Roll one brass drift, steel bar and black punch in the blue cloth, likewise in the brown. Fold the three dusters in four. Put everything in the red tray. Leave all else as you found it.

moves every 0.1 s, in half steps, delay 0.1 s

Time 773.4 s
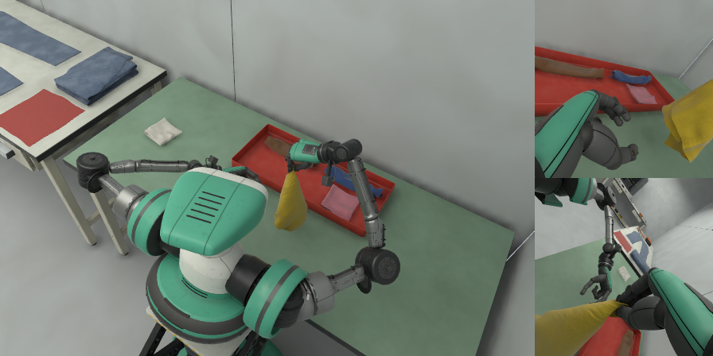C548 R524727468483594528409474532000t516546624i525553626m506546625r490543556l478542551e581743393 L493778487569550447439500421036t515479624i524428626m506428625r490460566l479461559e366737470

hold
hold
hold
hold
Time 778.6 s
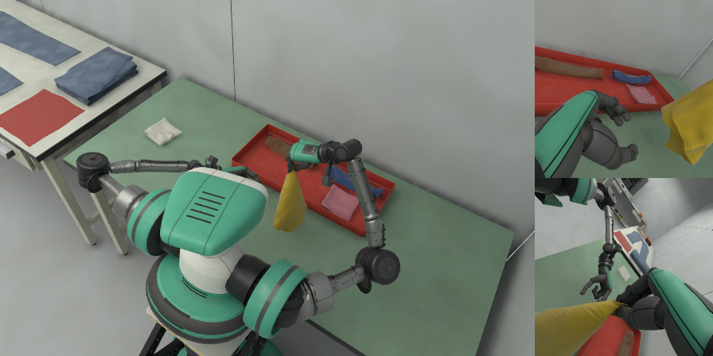C548 R524727468483594528409474532000t516547624i525553626m506546625r490543556l478542551e581743393 L493778487569550447439500421036t515479624i524428626m506428625r490460566l479461559e366737470

hold
hold
hold
hold
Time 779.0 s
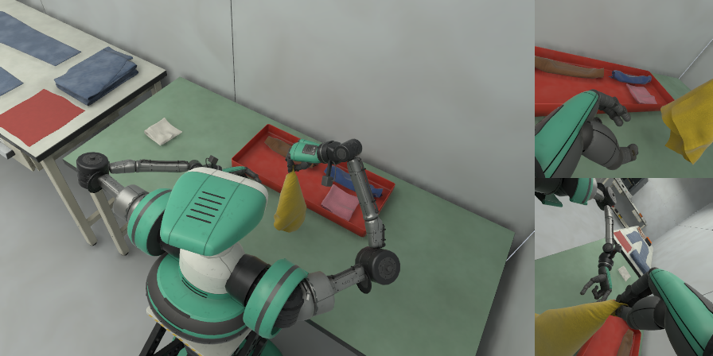C548 R524727468483594528409474532000t516547624i525553626m506546625r490543556l478542551e581743393 L493778487569550447439500421036t515479624i524428626m506428625r490460566l479461559e366737470

hold
hold
hold
hold
hold
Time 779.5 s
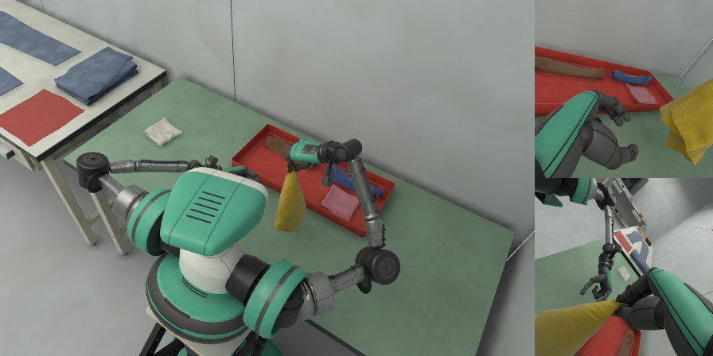C548 R524727468483594528409474532000t516547624i525553626m506546625r490543556l478542551e581743393 L493778487569550447439500421036t515479624i524428626m506428625r490460566l479461559e366737470

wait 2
R500500500500498500500 L501498498
R500500500500496500500 L503498499500502500500
R500500500498494499500 L503498499
R500498500499490497500 L503498499501502498500
R498500499501488498500 L503496499499504497500
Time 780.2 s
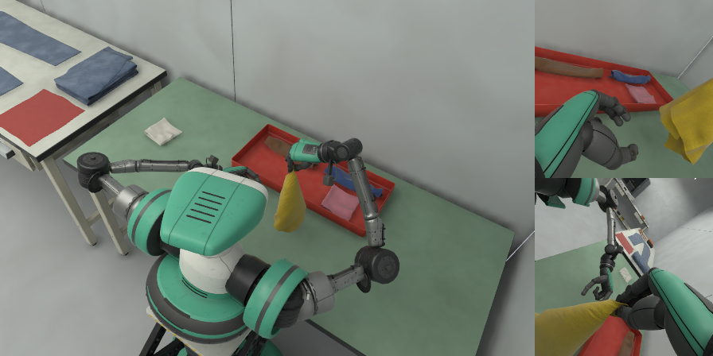C548 R524727468482595527408475529000t516547624i525553626m506546625r490543556l478542551e581743394 L493778487568550447438500421036t515479624i524428626m506428625r490460566l479461559e366737470

R498500499501486498500 L503496499
R500500500501486498500 L504494499498504499500
R501500498499484496500 L507494498500504500500
R501500498499482496500 L507494498500506500500
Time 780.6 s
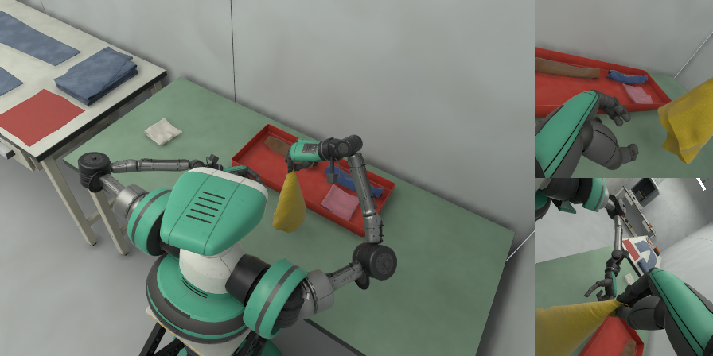C548 R524728468481595526405476520000t516547624i525552626m506546625r490543556l478542551e580743397 L494777487567549444436500423036t515479624i524428626m506428625r490460566l479461559e366738471

R500502500499478496500 L505494497499506497500
R500502500499476496500 L506494500499508497500
R500502500499476496500 L507494498499508497500
R500502500499476496500 L507494498498508499500
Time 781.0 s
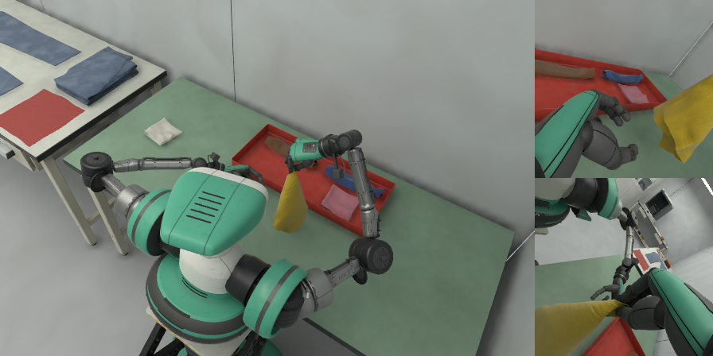C548 R524728468480595522402479505000t516547624i525552626m506546625r490543556l478542551e577742401 L495776487565548441433500426036t515479624i524428626m506428625r490460566l479461559e368739472

R498502499499474496500 L508492496498506499500
R498500499500474494500 L508492496498506499500
R498500499500474494500 L507492498499508497500
R500500500499476496500 L507494498499508497500
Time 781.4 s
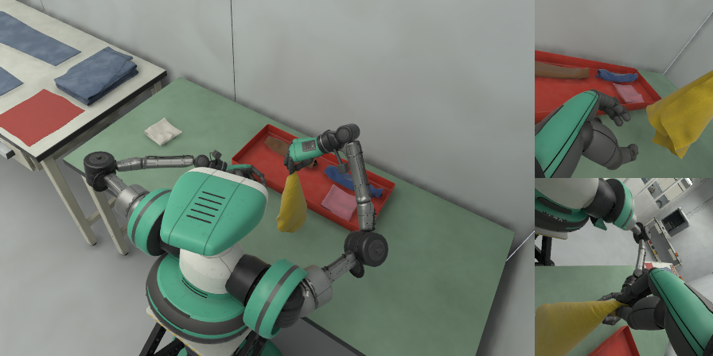C548 R524728468480596519402482488000t516547623i525552626m506547625r490543556l478542551e574741405 L497774486562547437429499429036t515479624i524428626m506428625r490460566l479461559e369740474

R500502500499476496500e492480512 L507494498499508497500
R500502500499474496500e496470507 L507494498498506499500
R499500497499474496500e496466505 L509492499498506499500
R498500499501474496500e494468506 L510492497499508497500
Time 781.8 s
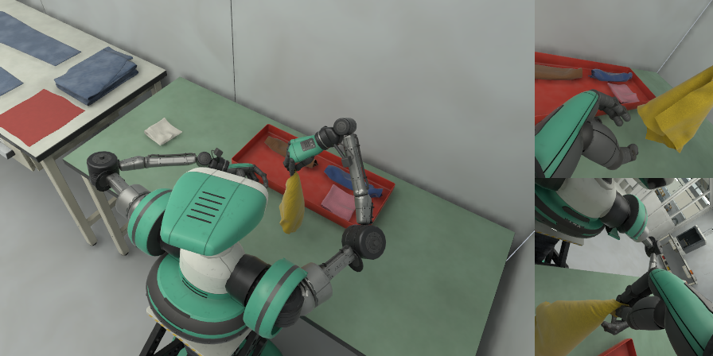C548 R524729468480597515406485470000t516547623i525552626m506547625r490543556l478542551e572737408 L498773485559545433426499433036t515479624i524428626m506428625r490460566l479461559e371742476

R498500499502476494500 L508492496499508497500
R500502500499476496500e488478511 L507494498499506497500
R498502499499478496500e489476509 L506494500498506499500
R498500499499480496500 L505494497500506500500
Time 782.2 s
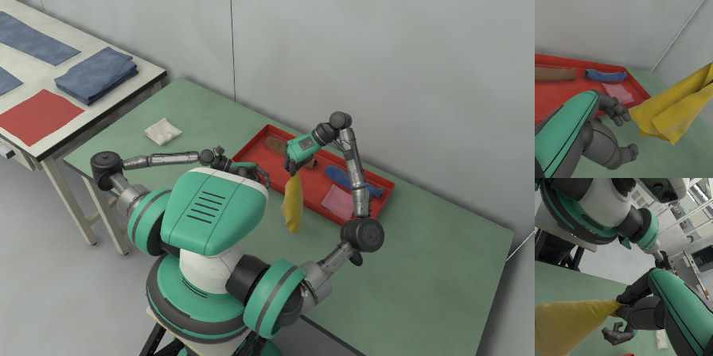C548 R524729467480597511412488455000t516547623i525552626m506547625r490543556l478542551e571731410 L500772485557543430422500437036t515479624i524428626m506428625r490460566l479461559e373743478

R498500499501482496500e492478506 L505494497500506500500
R500500500501484498500 L505496497
R500500500501486498500 L504496499499504497500
R500500500499488497500e492482504 Le505498504
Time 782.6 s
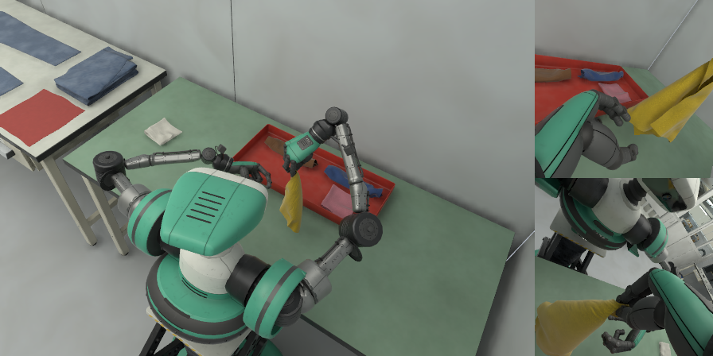C548 R524729467481598510418490444000t516547623i525552626m506547625r490543556l478542551e569727411 L501771484554543428420500440036t515479624i524428626m506428625r490460566l479461559e375744479

R500500500499490497500e497476497 L503498499498504499500
R501498498501492498500
R499500497501494498500e499484497 L503498499500502500500
R500500500501496498500
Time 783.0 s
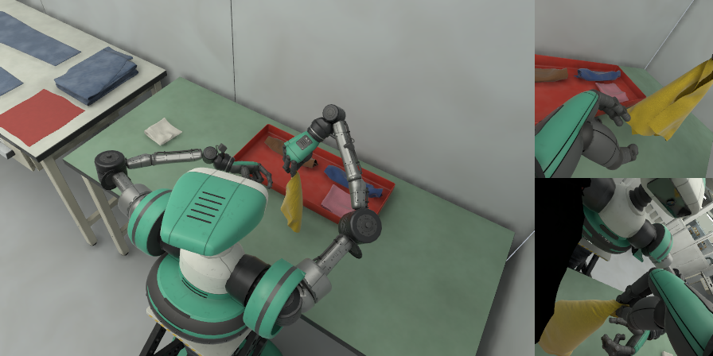C548 R524730467482598508422491439000t516547623i525552626m506547626r490543556l478542551e568724412 L501771484553542426419500442036t515479624i524428626m506428625r490460566l479461559e376745480

R500500500
hold
hold
hold
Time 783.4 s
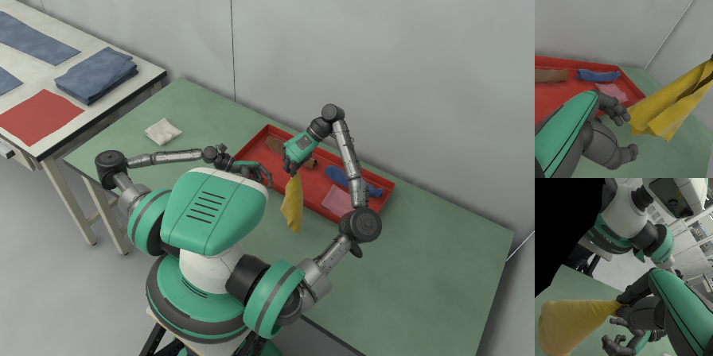C548 R524730467483598508422491438000t516547623i525552626m506547626r490543556l478542551e568722412 L501770484553542426419500442036t515479624i524428626m506428625r490460566l479461559e376745480

hold
hold
hold
hold
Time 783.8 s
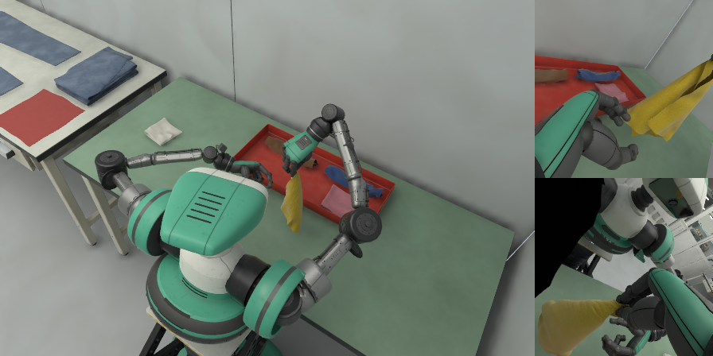C548 R524730467483598508422491438000t516547623i525552626m506547626r490543556l478542551e568722412 L501770484553542426419500442036t515479624i524428626m506428625r490460566l479461559e376745480

hold
hold
hold
hold
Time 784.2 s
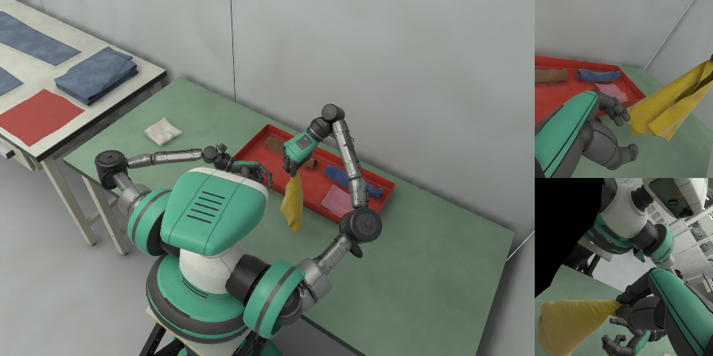C548 R524730467483598508422491438000t516547623i525552626m506547626r490543556l478542551e568722412 L501770484553542426419500442036t515479624i524428626m506428625r490460566l479461559e376745480

hold
hold
hold
hold
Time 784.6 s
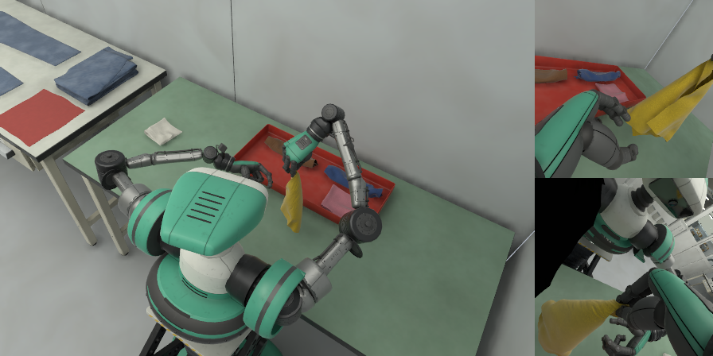C548 R524730467483598508422491438000t516547623i525552626m506547626r490543556l478542551e568722412 L501770484553542426419500442036t515479624i524428626m506428625r490460566l479461559e376745480

hold
hold
hold
hold
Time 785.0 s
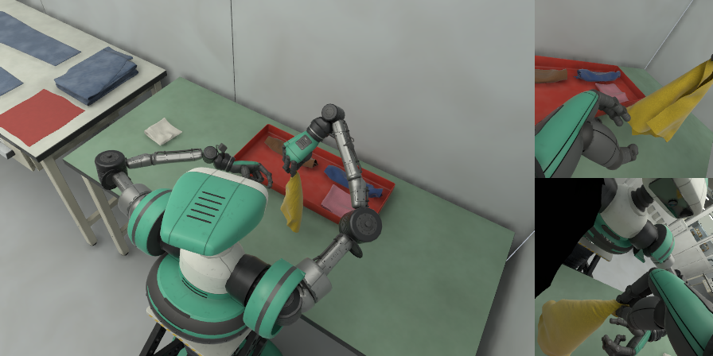C548 R524730467483598508422491438000t516547623i525552626m506547626r490543556l478542551e568722412 L501770484553542426419500442036t515479624i524428626m506428625r490460566l479461559e376745480

hold
hold
hold
hold
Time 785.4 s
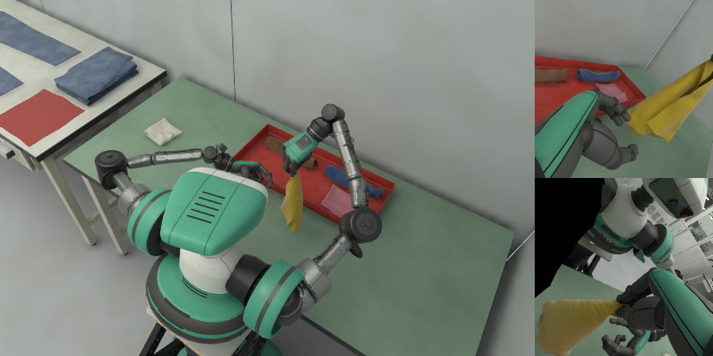C548 R524730467483598508422491438000t516547623i525552626m506547626r490543556l478542551e568722412 L501770484553542426419500442036t515479624i524428626m506428625r490460566l479461559e376745480

hold
hold
hold
hold
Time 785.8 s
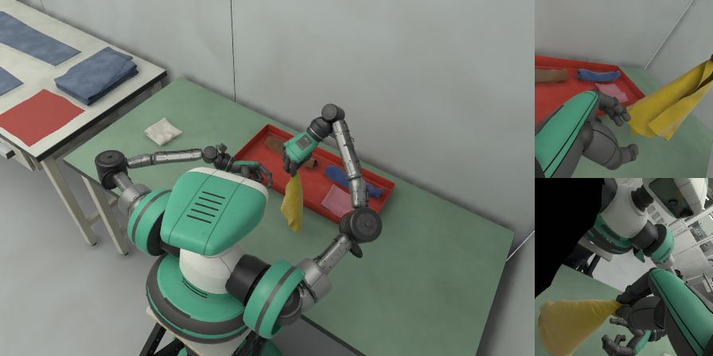C548 R524730467483598508422491438000t516547623i525552626m506547626r490543556l478542551e568722412 L501770484553542426419500442036t515479624i524428626m506428625r490460566l479461559e376745480

hold
hold
hold
hold
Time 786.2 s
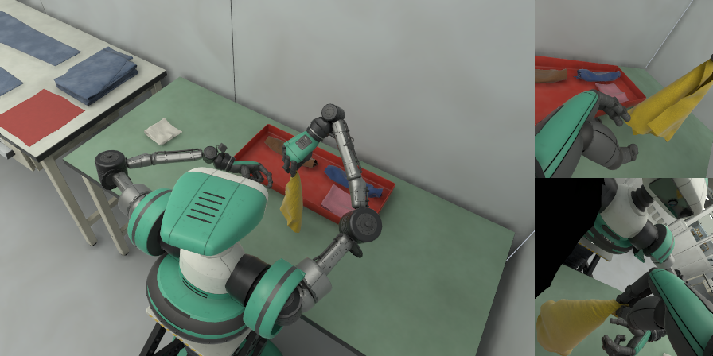C548 R524730467483598508422491438000t516547623i525552626m506547626r490543556l478542551e568722412 L501770484553542426419500442036t515479624i524428626m506428625r490460566l479461559e376745480

hold
hold
hold
hold
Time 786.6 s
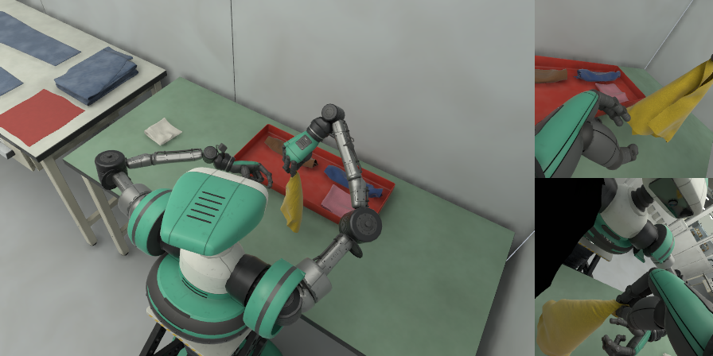C548 R524730467483598508422491438000t516547623i525552626m506547626r490543556l478542551e568722412 L501770484553542426419500442036t515479624i524428626m506428625r490460566l479461559e376745480

hold
hold
hold
hold
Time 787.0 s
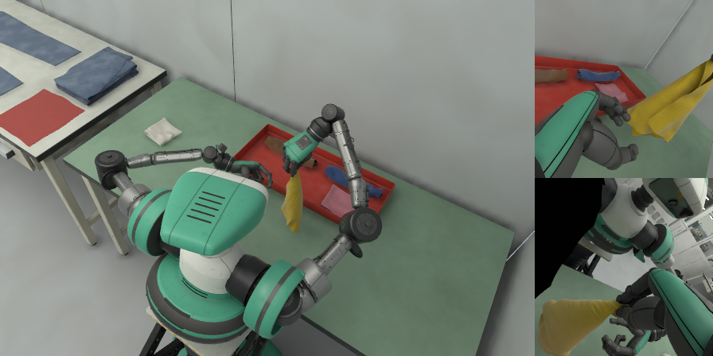C548 R524730467483598508422491438000t516547623i525552626m506547626r490543556l478542551e568722412 L501770484553542426419500442036t515479624i524428626m506428625r490460566l479461559e376745480

hold
hold
hold
hold
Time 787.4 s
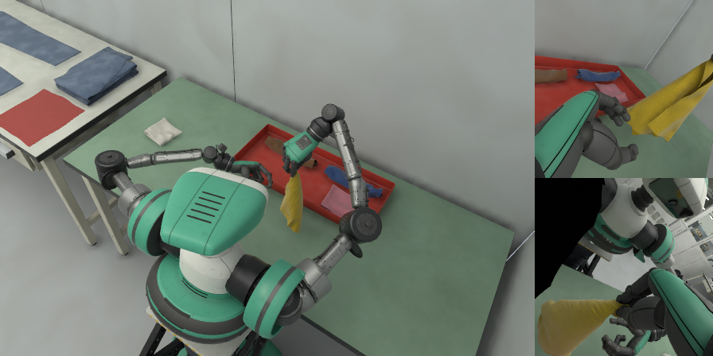C548 R524730467483598508422491438000t516547623i525552626m506547626r490543556l478542551e568722412 L501770484553542426419500442036t515479624i524428626m506428625r490460566l479461559e376745480

hold
hold
hold
hold
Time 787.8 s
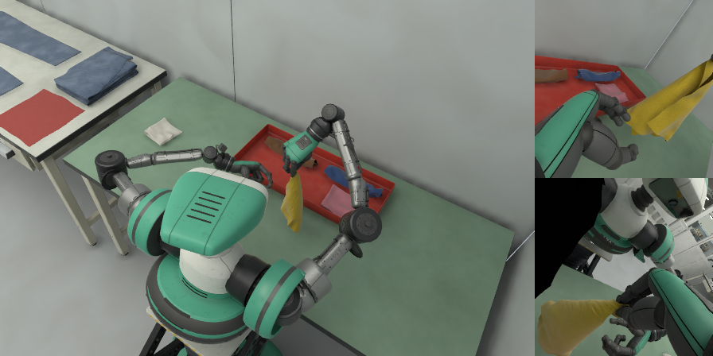C548 R524730467483598508422491438000t516547623i525552626m506547626r490543556l478542551e568722412 L501770484553542426419500442036t515479624i524428626m506428625r490460566l479461559e376745480

hold
hold
hold
hold
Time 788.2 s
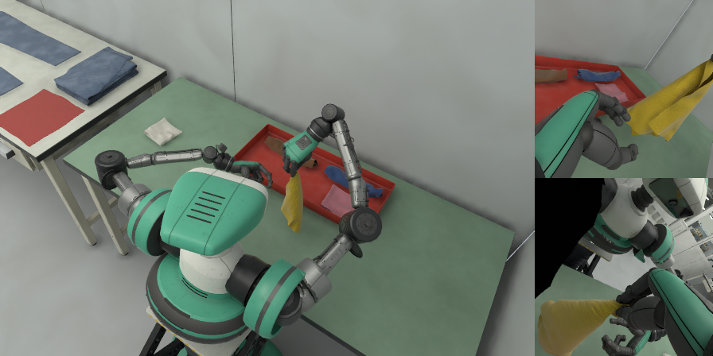C548 R524730467483598508422491438000t516547623i525552626m506547626r490543556l478542551e568722412 L501770484553542426419500442036t515479624i524428626m506428625r490460566l479461559e376745480

hold
hold
hold
hold
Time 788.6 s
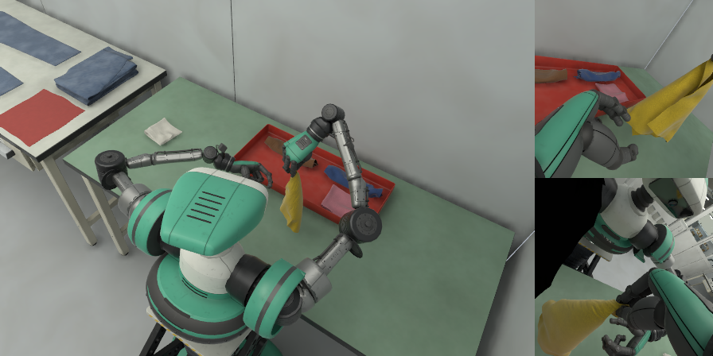C548 R524730467483598508422491438000t516547623i525552626m506547626r490543556l478542551e568722412 L501770484553542426419500442036t515479624i524428626m506428625r490460566l479461559e376745480

hold
hold
hold
hold
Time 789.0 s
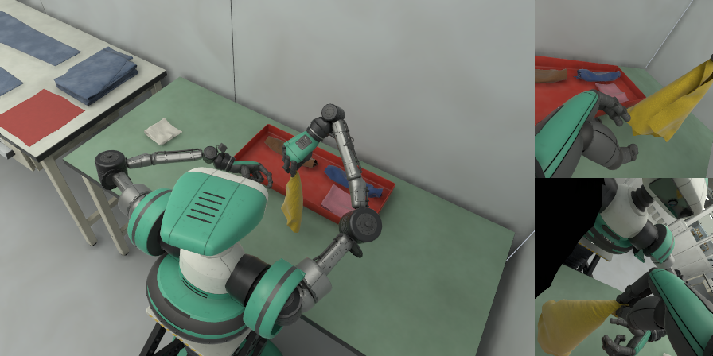C548 R524730467483598508422491438000t516547623i525552626m506547626r490543556l478542551e568722412 L501770484553542426419500442036t515479624i524428626m506428625r490460566l479461559e376745480

hold
hold
hold
hold
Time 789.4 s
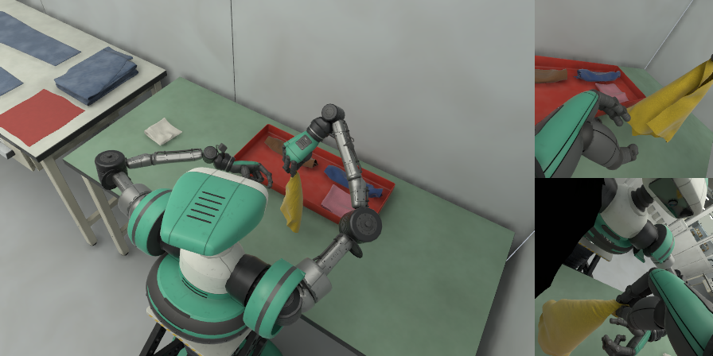C548 R524730467483598508422491438000t516547623i525552626m506547626r490543556l478542551e568722412 L501770484553542426419500442036t515479624i524428626m506428625r490460566l479461559e376745480

hold
R500498500502502501500
R501498498506502502500
R501498498508504503500
R501498496509506503500
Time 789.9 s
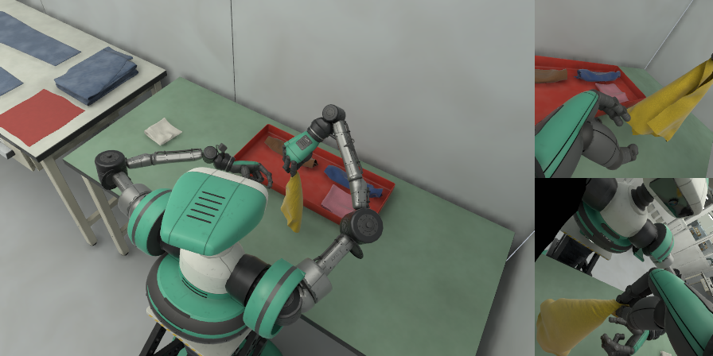C548 R524730467482598511422492438000t516547623i525552626m506547626r490543556l478542551e568723411 L501770484553542426419500442036t515479624i524428626m506428625r490460566l479461559e376745480

R503498499513508504500
R503498497515508505500
R505500497517510506500
R503498497516510508500
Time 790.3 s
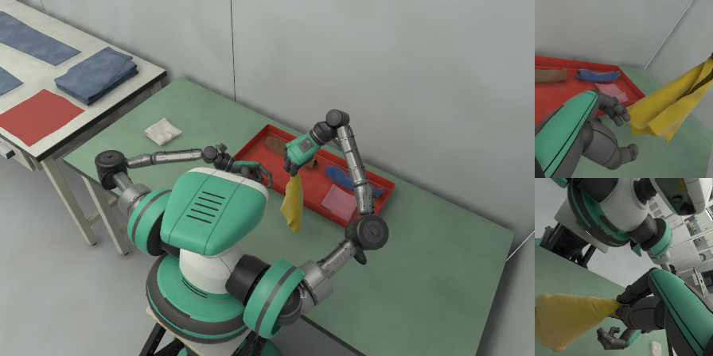C548 R524729467480596520418495442000t516547623i525552626m506547626r490543556l478542551e572724407 L501770484553542426419500442036t515479624i524428626m506428625r490460566l479461559e376745480

R503498497520512509500
R503498497523514508500
R505498497525514508500e530514455
R505498497525514508500
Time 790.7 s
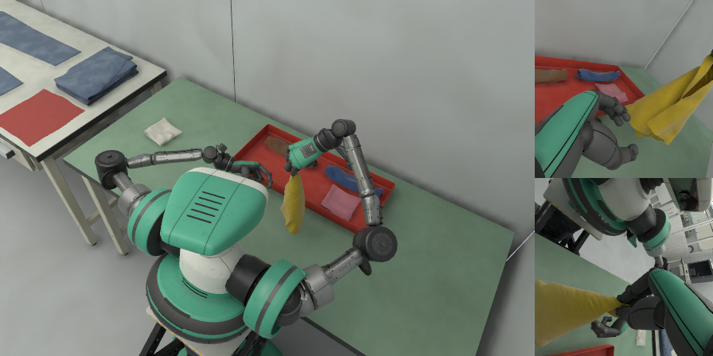C548 R525729468478591536414499450000t516547623i525552626m506547626r490543556l478542551e577727401 L501770484553542426419500442036t515479624i524428626m506428625r490460566l479461559e376745480

R505500497525514508500
R503498497525516508500
R503498497525516508500
R503500497525514508500
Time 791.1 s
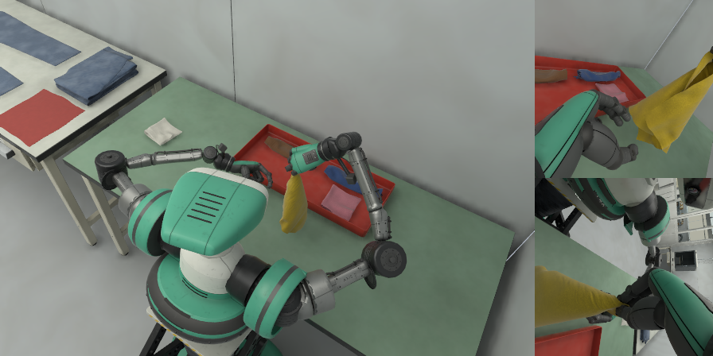C548 R525729468478582553409502459000t516547623i525553626m506548626r490543556l478542551e582731392 L501770484553542426419500442036t515479624i524428626m506428625r490460566l479461559e376745480

R505500497525514508500
R505500497524514510500
R503500499525514508500
R503500499525514508500
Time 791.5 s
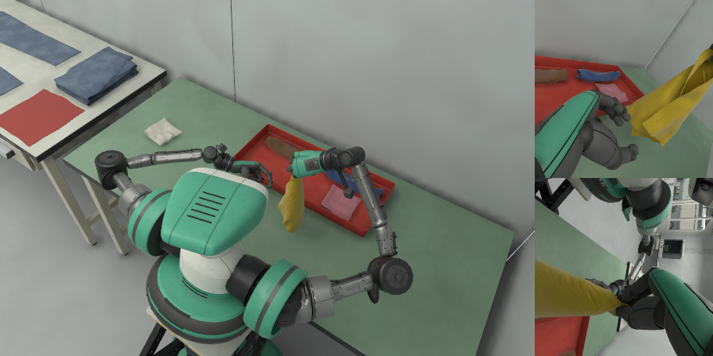C548 R526728468479570569405502469000t516547623i525553626m506548626r490543556l478542551e586736382 L501770484553542426419500442036t515479624i524428626m506428625r490460566l479461559e376745480

R503500499523512508500
R503500499521512507500
R503500499517510506500e505508461
R503500499515510505500
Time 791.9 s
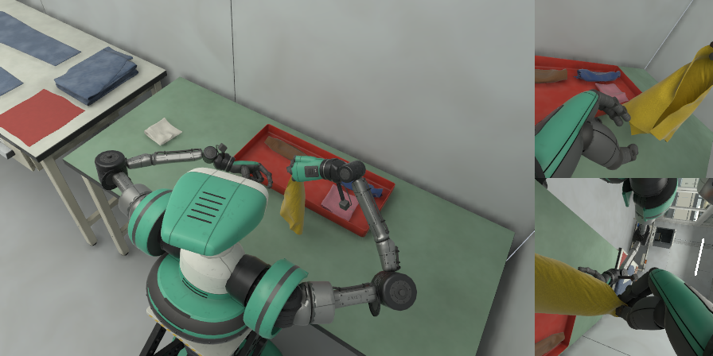C548 R527728469483557580402502478000t516547623i525553626m506548626r490543556l478542551e587740374 L501770484553542426419500442036t515479624i524428626m506428625r490460566l479461559e376745480

R501500498513508504500
R501502498511506504500
R502500501509504503500
R502500501508504503500
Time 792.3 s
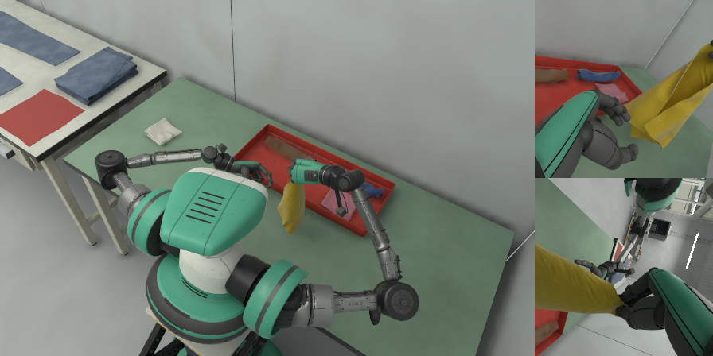C548 R527728469486549586401500483000t516547623i525553627m506548626r490543556l478542551e588741368 L501770484553542426419500442036t515479624i524428626m506428625r490460566l479461559e376745480

hold
hold
hold
hold
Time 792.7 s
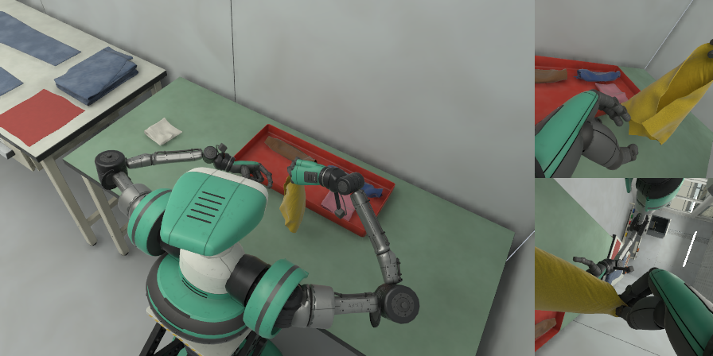C548 R527728469487547587401500485000t516547623i525553627m506548626r490543556l478542551e588742366 L501770484553542426419500442036t515479624i524428626m506428625r490460566l479461559e376745480

hold
hold
hold
hold
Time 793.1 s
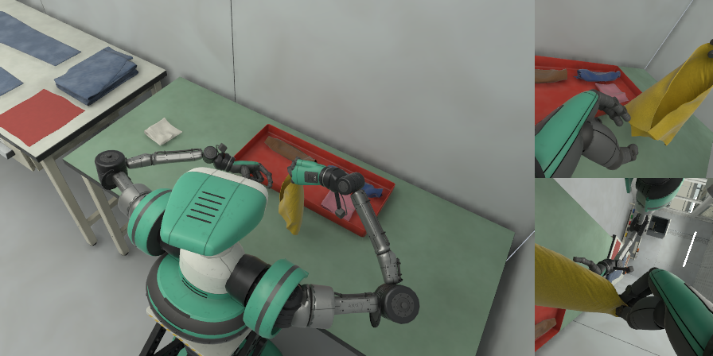C548 R528728469487547587401500485000t516547623i525553627m506548626r490543556l478542551e588742366 L501770484553542426419500442036t515479624i524428626m506428625r490460566l479461559e376745480

hold
hold
Rm497480487
hold
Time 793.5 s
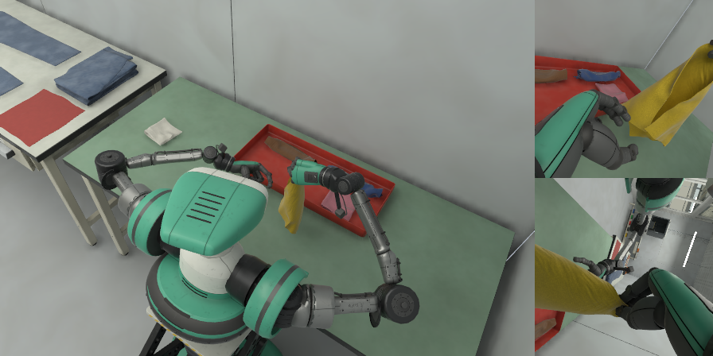C548 R528728469487547587401500485000t516547623i525553626m506548626r490543556l478542551e588742366 L501770484553542426419500442036t515479624i524428626m506428625r490460566l479461559e376745480

hold
hold
hold
hold
